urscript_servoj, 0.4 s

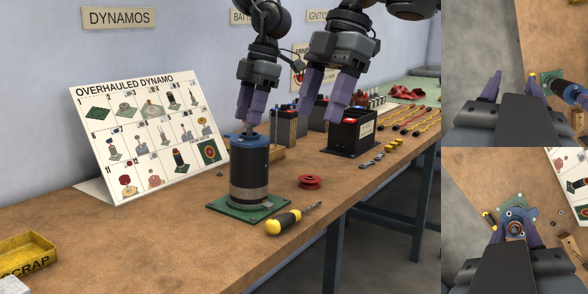R joints 49 20 -94 96 -57 -49 122, 359 -6 214, 23 12 -96, 45 -89 0, 42. L joints 3 52 -74 131 60 -85 49, 265 238 281, 31 18 -94, 50 -87 0, 56. Torso joints 728. Base. Camera 424 893 427, 0 -95 -30, -100 1 -1
servoj([0.8584, 0.3554, -1.6450, 1.6788, -0.9901, -0.8597, 2.1366]) # right
rq_move(141) # right
servoj([0.0505, 0.9068, -1.2916, 2.2860, 1.0423, -1.4871, 0.8614]) # left
rq_move(103) # left
set_torso([0.728])
set_base([0.000, 0.000, 0.0000])

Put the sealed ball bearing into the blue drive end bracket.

servoj([0.8861, 0.2771, -1.5801, 1.5832, -1.2342, -0.7312, 2.2591]) # right
rq_move(142) # right
servoj([0.0528, 0.9073, -1.2943, 2.2864, 1.0411, -1.4879, 0.8641]) # left
